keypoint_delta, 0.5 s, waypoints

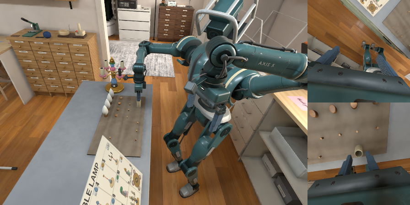R -62 679 911, 0 100 0, -4 0 100, 40. L 170 362 406, 0 100 0, -40 0 92, 110. Base. Camera 763, 3 62 79, 100 -5 0

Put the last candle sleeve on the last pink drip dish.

R500546500499499500500499500 L500500500 B500500500
